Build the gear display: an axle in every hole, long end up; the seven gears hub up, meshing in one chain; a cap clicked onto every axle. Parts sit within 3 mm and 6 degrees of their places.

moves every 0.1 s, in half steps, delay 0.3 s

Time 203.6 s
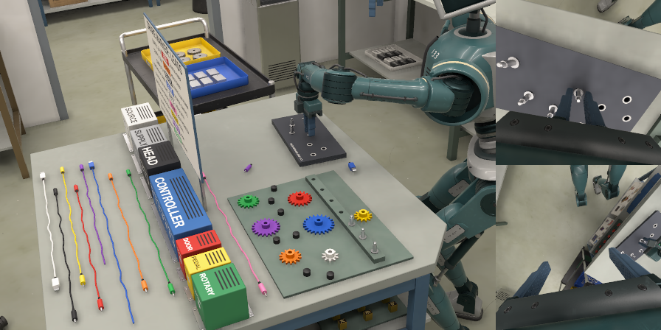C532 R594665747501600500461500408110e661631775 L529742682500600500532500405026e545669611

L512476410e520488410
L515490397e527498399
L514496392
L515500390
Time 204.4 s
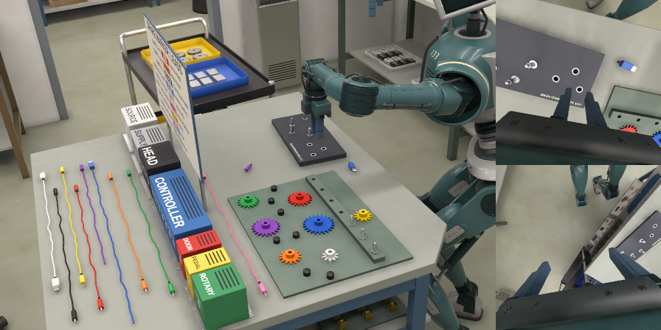C532 R595665747501600500461500408110e661631775 L534730651499600500532500405026e554665580

L515500390
L513500390
L513500390
L513500390
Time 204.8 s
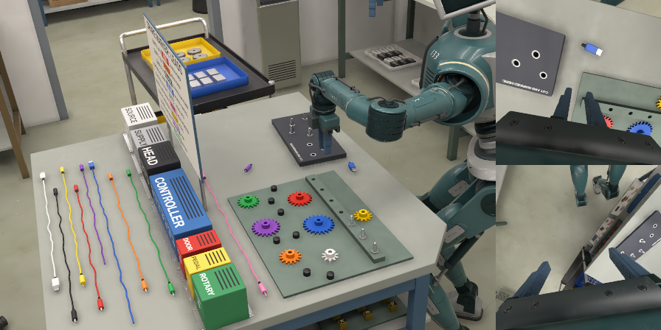C532 R595665747501600500461500408110e661631775 L537730627500600500532501405026e568673559

L513500390
L513500390
L513500390e578554476
L513500388
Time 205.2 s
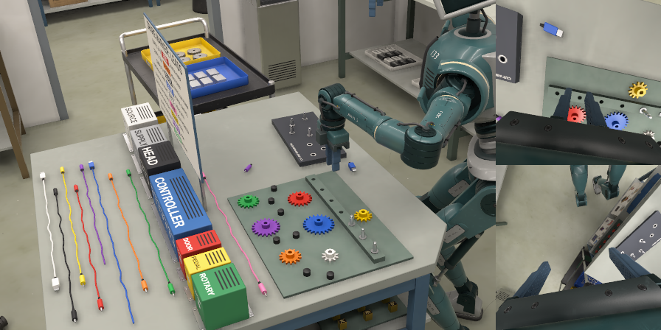C532 R595665747501600500461500408110e661631775 L540730604500600501532501405026e586684545

L512500392e567530488
L510504401e558504490
L509506414e549492492
L506510434e539486493
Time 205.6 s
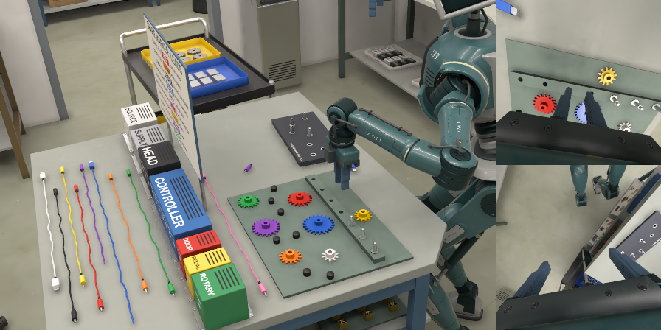C532 R595665747501600500461500408110e661631775 L544730580500600501532501405026e603695539

L505512454e528482495
L502512474e515488498
L499510487e513492497
L499506496
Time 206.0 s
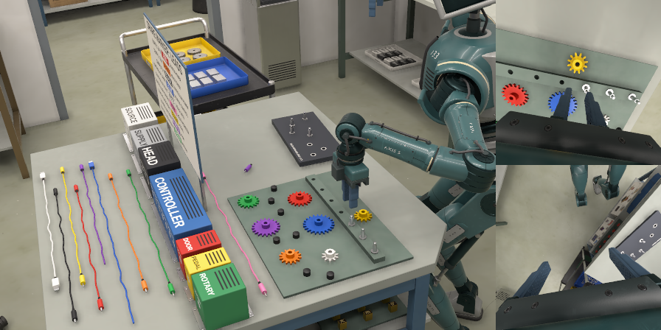C532 R595665747501600500461500408110e661631775 L546732562500600500532500405026e614695537

L500502500500500500500
hold
hold
hold
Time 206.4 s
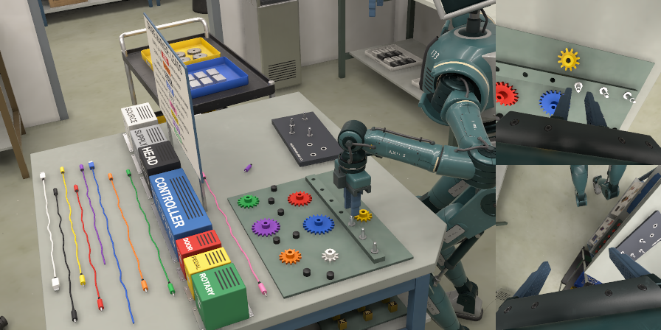C532 R595665747501600500461500408110e661631775 L546734558500600500532500405026e616692537

L500510500
L500518500
L502526500
L500530500
L500528500
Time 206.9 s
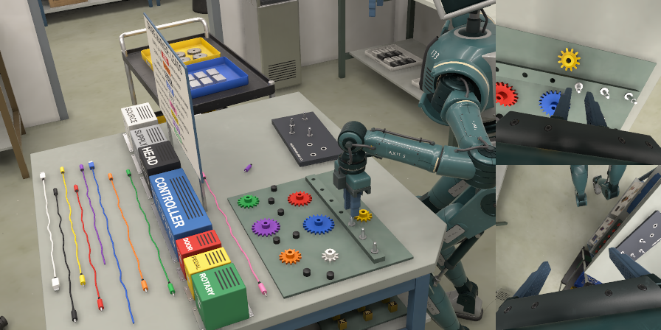C532 R595665747501600500461500408110e661631775 L546735558500600500532500405026e617692537

L500522500
L500516500
L500508500
L500504500
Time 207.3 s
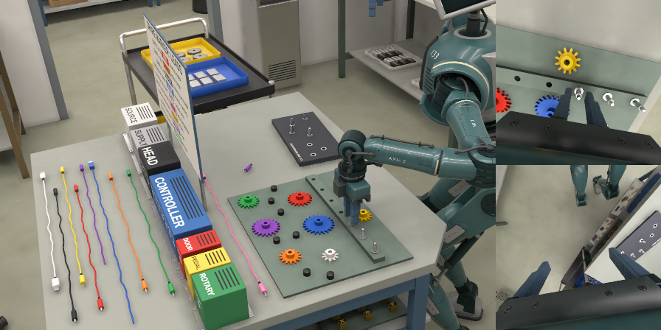C532 R595665747501600500461500408110e661631775 L546741558500600500532500405026e617692537

hold
L500500500500500500474
hold
hold
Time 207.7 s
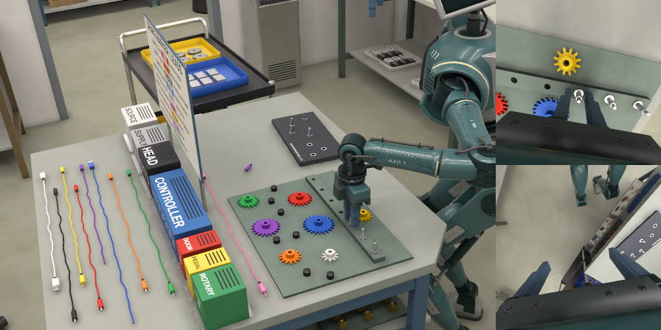C532 R595665747501600500461500408110e661631775 L546743558500600500532500405026e618692537

hold
L500500500
hold
hold
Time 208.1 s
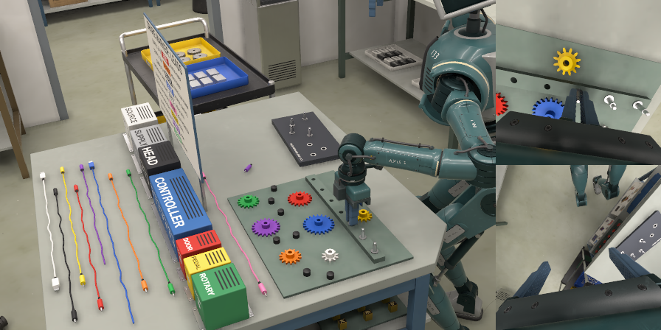C532 R595665747501600500461500408110e661631775 L546743558500600500532500405009e618692537

hold
L500480500
L500460502
L498444516
L496440534e477500501
L491452564e460498503
L484468589e445490505
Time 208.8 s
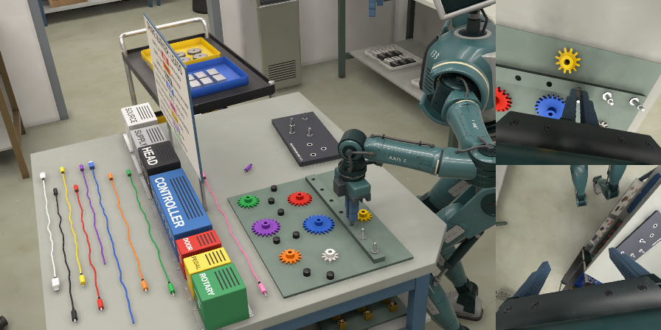C532 R595665747501600500461500408110e661631775 L546738558500600500532500405009e617692537

L483484605e432482510
L484496609
L483500611
L483500611
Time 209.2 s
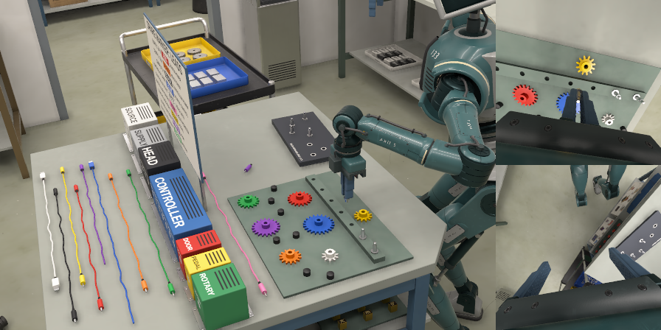C532 R595665747501600500461500408110e661631775 L544728571500600500532500405009e609690538

L481500611
L483500611
L484500609
L482500609
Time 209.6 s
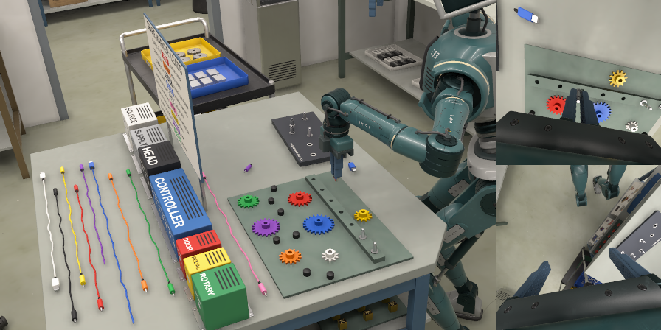C532 R595665747501600500461500408110e661631775 L540727595500600499532499405009e591685542

L481500611
L481500611e423474578
L481500611e430474584
L481498611e437478588
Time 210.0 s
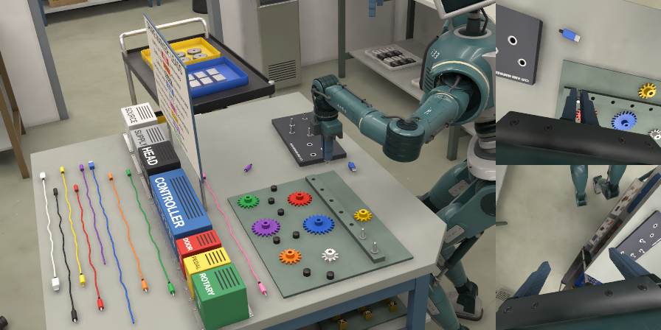C532 R595665747501600500461500408110e661631775 L536727619500600499532499405009e572680554

L483500611
L482504607
L485516593
L488526575
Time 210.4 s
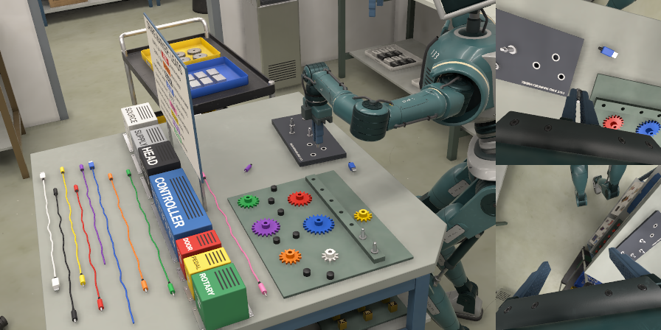C532 R595665747501600500461500408110e661631775 L532727643500600500532500405009e556675573

L490534549
L494536525
L498528510
L499516504
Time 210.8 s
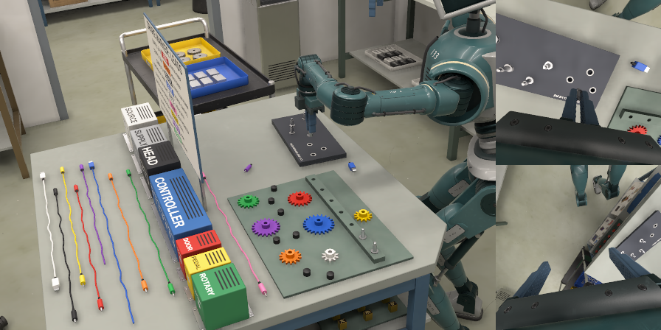C532 R595665748501600500461500408110e661631775 L529730664500600500532499405009e547675592

L500508500
hold
hold
hold
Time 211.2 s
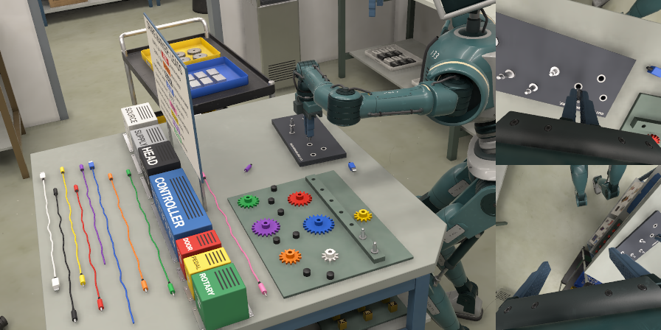C532 R595665747501600500461500408110e661631775 L528736667500600500532500405009e546677595

hold
L500508500
L500514500
L500516500
L500516500
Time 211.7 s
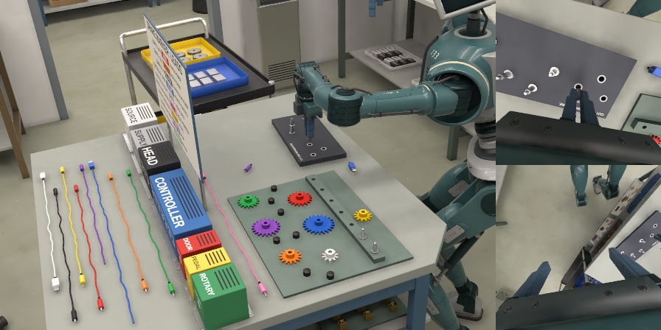C532 R595665747501600500461500408110e661631775 L528737667500600500532500405009e546678595

L500516500e500500500
L500516500
L500514500
L500512500
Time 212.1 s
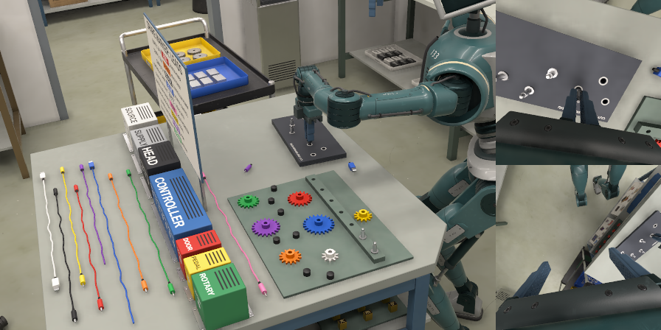C532 R595665747501600500461500408110e661631775 L528741667500600500532500405009e546679595

L500506500
L500502500
hold
hold
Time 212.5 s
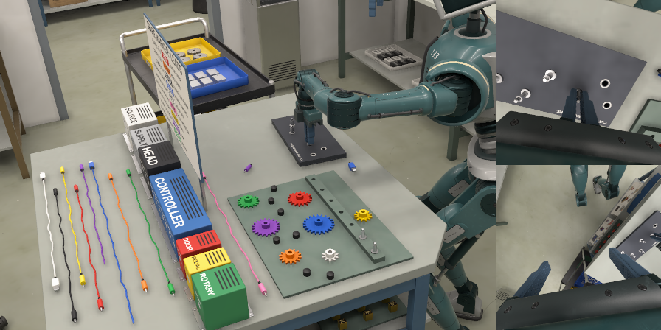C532 R595665747501600500461500408110e661631775 L528743667500600500532500405009e546680595

L500502500500500500513
hold
hold
hold
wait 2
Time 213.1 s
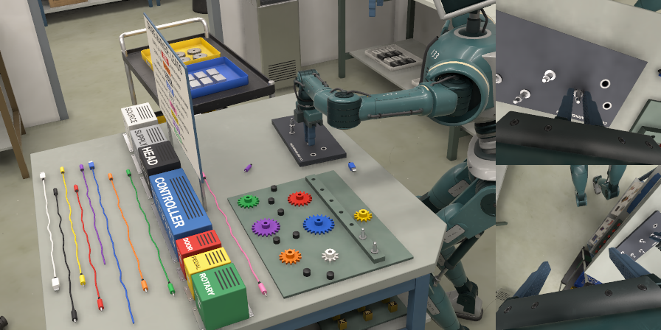C532 R595665747501600500461500408110e661631775 L528744667500600500532500405022e546680595

L500480500500500500504
L500460498
L502448484
L507446465
L512458435
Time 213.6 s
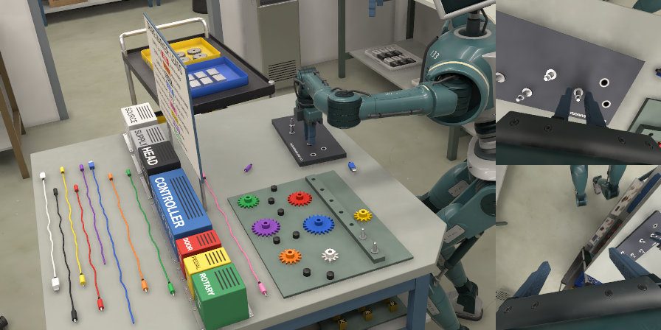C532 R594665747501600500461500408110e661631775 L528741667499600500532500405026e546679595

L516474409
L519490398e547498402
L520496394
L520500392
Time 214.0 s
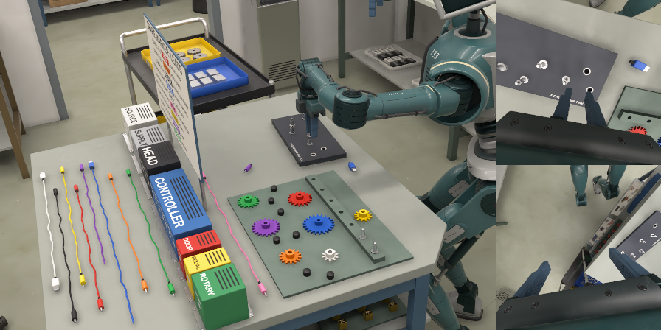C532 R595666748501600500461500408110e661631775 L530731657499600500532500405026e549676587

L521500390
L519502389
L518500391
L520500392
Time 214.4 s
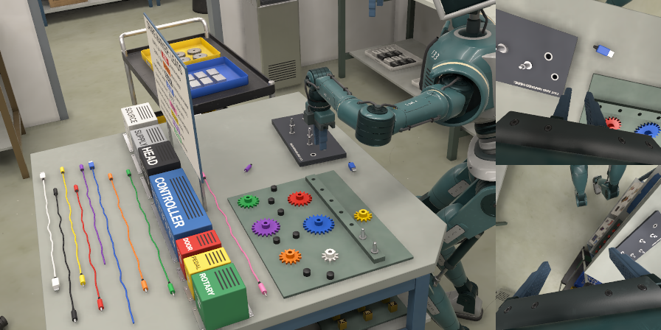C532 R595665747501600500461500408110e661631775 L534730634499600500532501405026e560677566

L520500392
L518500391
L518500393
L518502391
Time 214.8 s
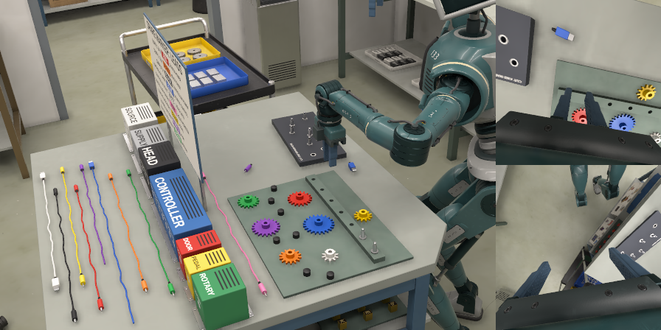C532 R595665747501600500461500408110e661631775 L539730610500600500532501405026e578682549

L518500391
L520500392e583524481
L518500391e575524488
L518502393
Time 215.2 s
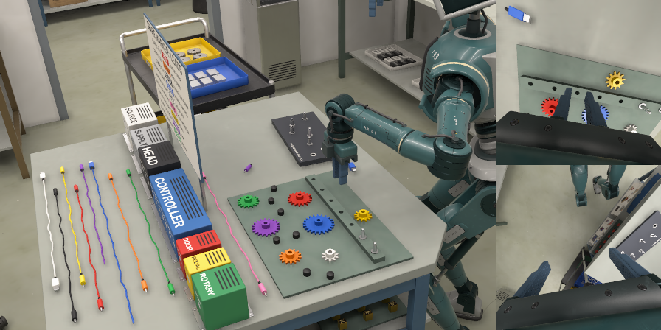C532 R595665747501600500461500408110e661631775 L543730586500600500532500405026e598687540

L520502394e561498494
L518504403
L514506417
L509508436
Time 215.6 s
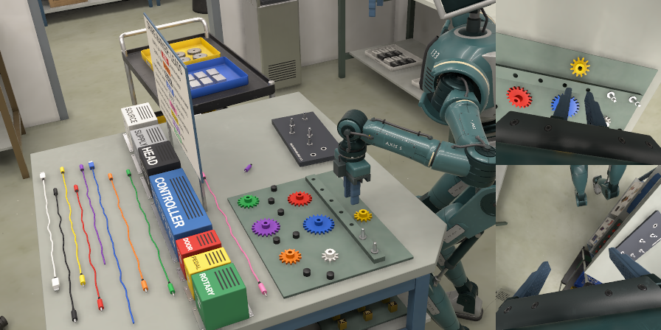C532 R595666747501600500461500408110e661631775 L548730563500600501532501405026e614691537

L507512456
L504512476
L501512488
hold
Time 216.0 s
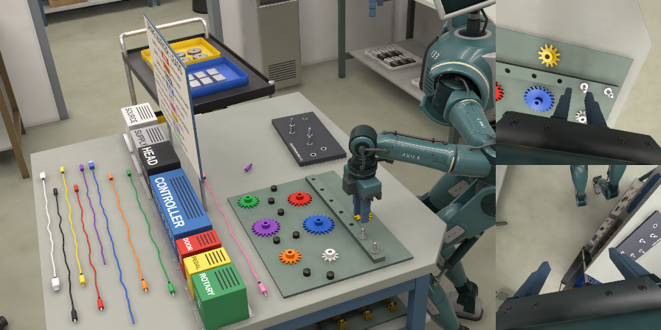C532 R595665747501600500461500408110e661631775 L551732546500600500532500405026e623691537

hold
hold
hold
hold
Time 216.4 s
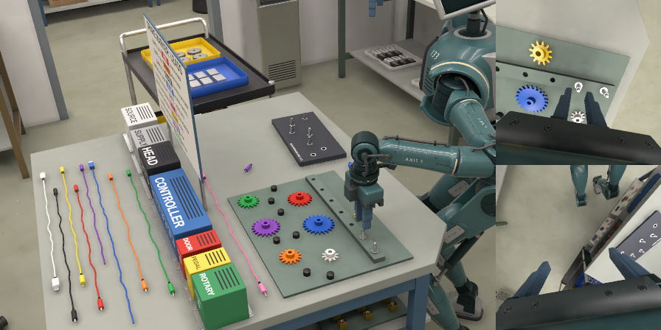C532 R595665747501600500461500408110e661631775 L551734544500600500532500405026e624691537

L502508500
L502518500
L500526500
L500530500e504508501
L500528500
L500522500
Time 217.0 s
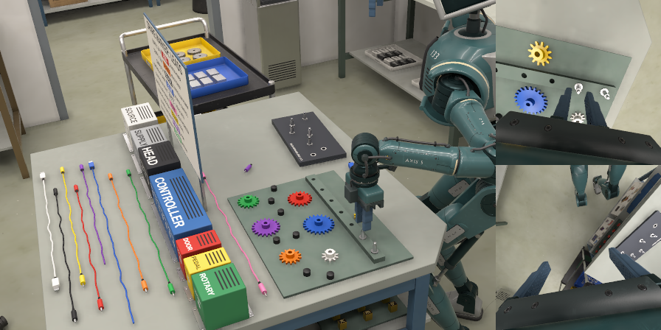C532 R595665747501600500461500408110e661631775 L551736544500600500532500405026e625691537

L500514500
L500508500
L500504500
hold
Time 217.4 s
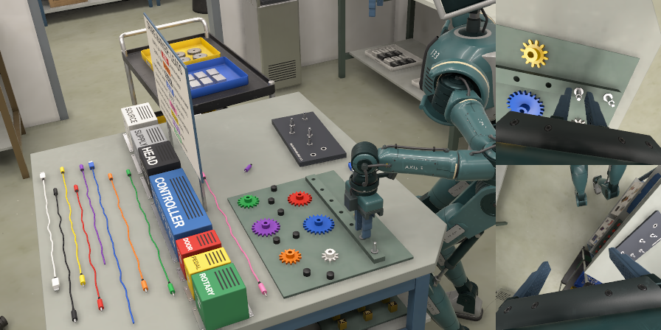C532 R595665747501600500461500408110e661631775 L551741544500600500532500405026e625691537

hold
L500500500500500500474
hold
hold
hold
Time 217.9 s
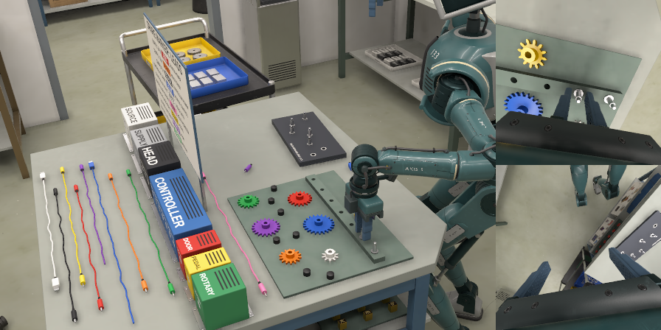C532 R595665747501600500461500408110e661631775 L551742544500600500532500405026e625691537

hold
hold
hold
hold
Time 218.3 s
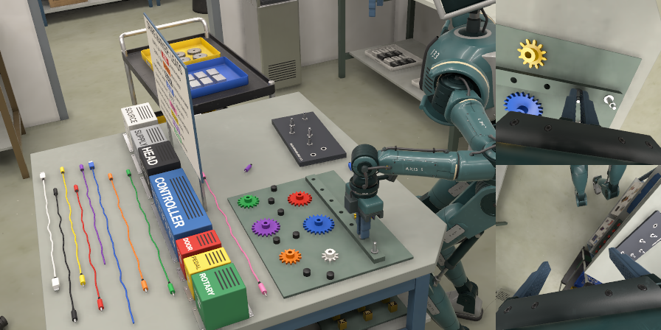C532 R595665747501600500461500408110e661631775 L551742544500600500532500405009e625691537

L500482500
L500462502
L499446514
L497442530
L494450558e480478497
L492466584e469484499
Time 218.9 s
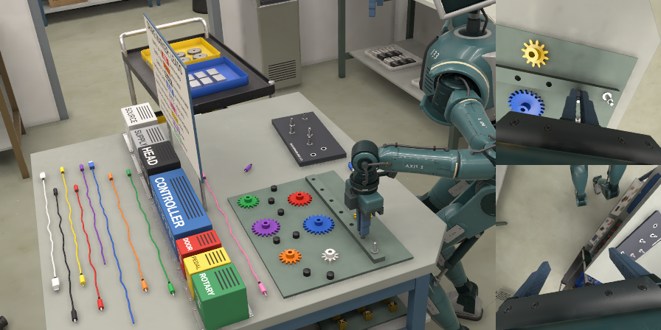C532 R595665747501600500461500408110e661631775 L551739544500600500532500405009e625691537

L490484599
L489494604
L490500607
L488500606
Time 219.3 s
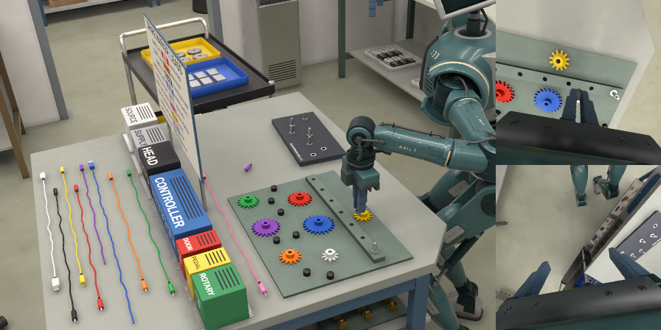C532 R595665747501600500461500408110e661631775 L550728556500600499532499405009e620688536

L488500606
L488500606
L488500606
L489500604
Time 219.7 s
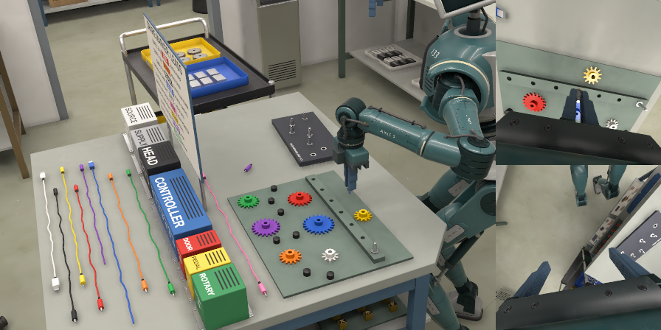C532 R595666747501600500461500408110e661630775 L547727579500600499532499405009e608686537

L491500605
L490500607
L488500606
L489498604
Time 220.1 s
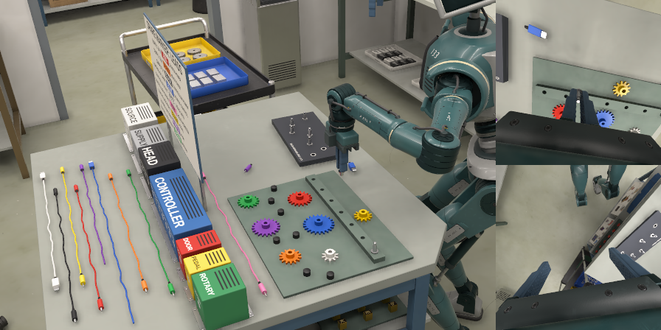C532 R595665747501600500461500408110e661630775 L545727602500600499532499405009e589683543

L489498604e420488573
L488500606e424484582
L488502606
L489506602
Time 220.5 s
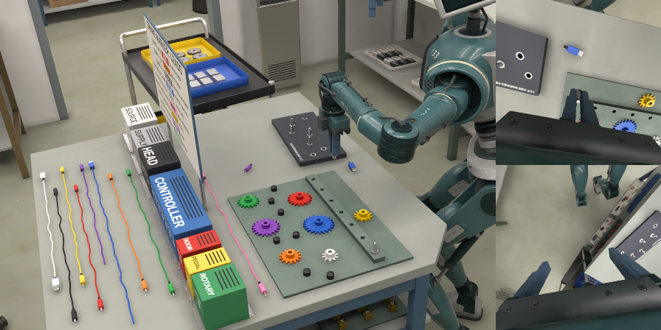C532 R595665747501600500461500408110e661630775 L542727625500600499532499405009e569682556

L491516588
L493526572
L495534546502500500500
L496536524
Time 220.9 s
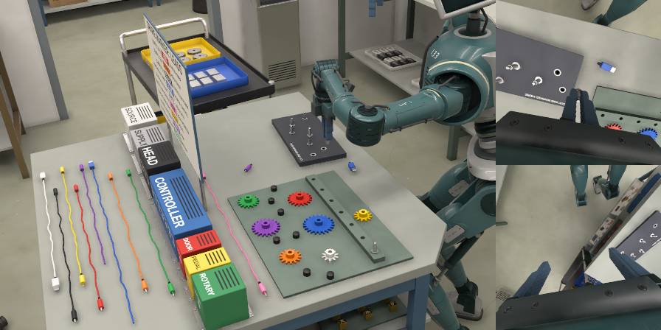C532 R595665747501600500461500408110e661631775 L540728648500600499532499405009e554680575

L498526510
L499516504
hold
L500502498
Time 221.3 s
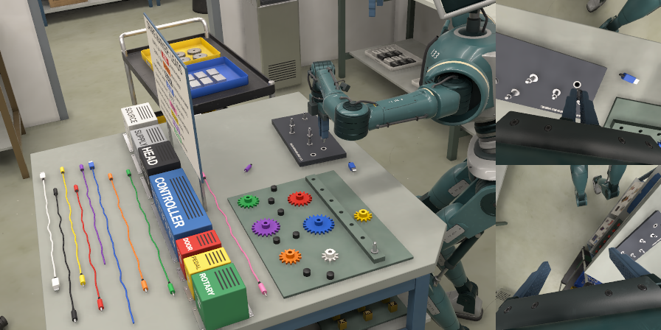C532 R595665747501600500461500408110e661631775 L538735659500600500532500405009e549683585

hold
hold
hold
L500508500
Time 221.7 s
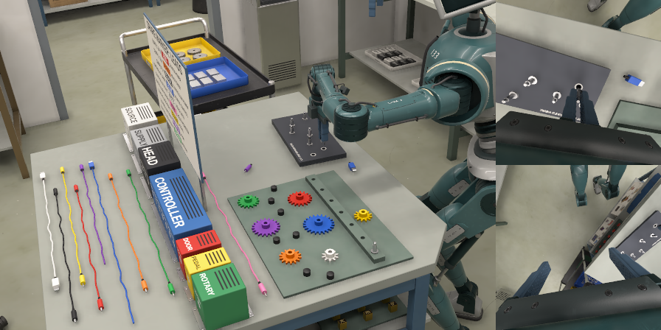C532 R595665747501600500461500408110e661631775 L538737659500600500532500405009e549683585

L500514500
L500518500
L500516500e498502500
L500514500e500498500
L500514500
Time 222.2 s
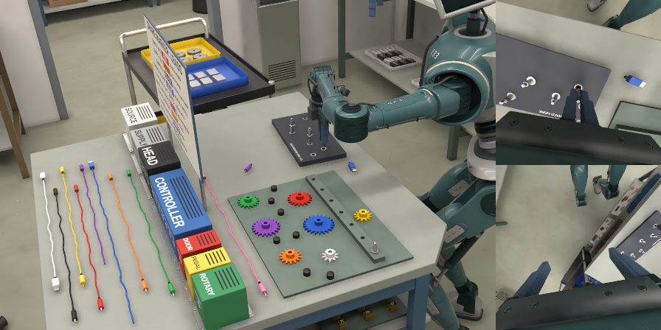C532 R595665747501600500461500408110e661631775 L538738659500600500532500405009e549684585

L500514500
L500512500
L500508500
hold
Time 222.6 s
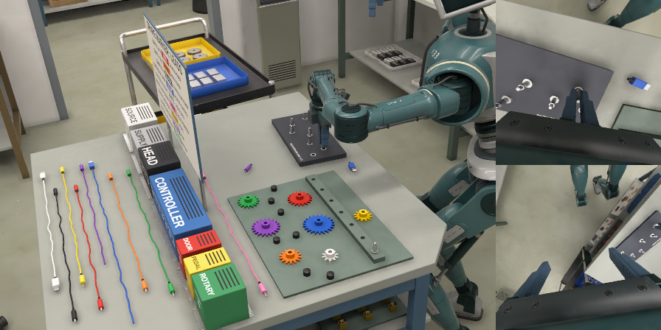C532 R595665747501600500461500408110e661631775 L538742659500600500532500405009e549685585

hold
L500502500500500500513
hold
hold
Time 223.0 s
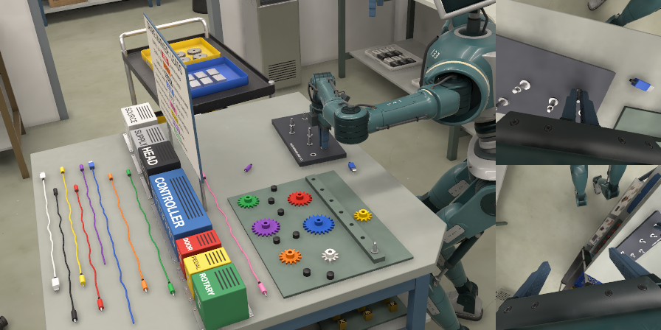C532 R595665747501600500461500408110e661631775 L538743659500600500532500405009e549685585

hold
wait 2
L500482500500500500504
L500462498
L501448486
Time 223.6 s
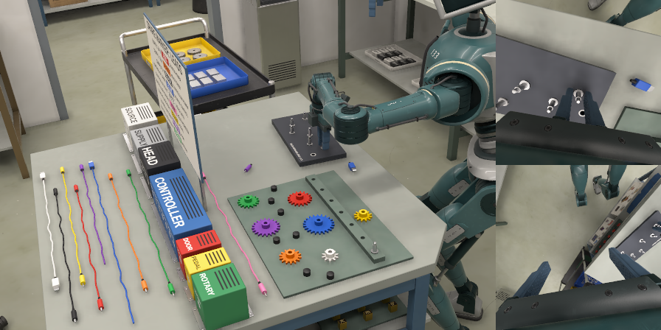C532 R595665747501600500461500408110e661631775 L538743659500600500532500405022e549685585

L504446468
L507458440
L510474416
L512488400
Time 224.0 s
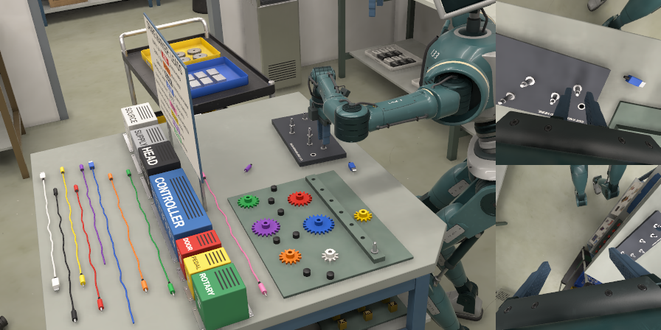C532 R595665748501600500461500408110e661631775 L539737658500600500532500405026e549683584

L515496397
L515500397
L513500396
L513500396
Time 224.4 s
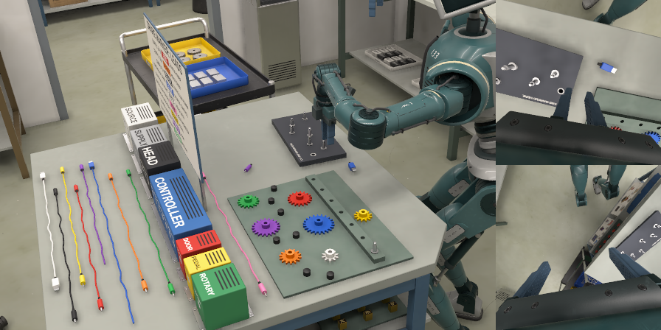C532 R595665747501600500461500408110e661631775 L541730641499600501532501405026e558682569

L513500396
L513500396
L513500396
L513500396e594510461
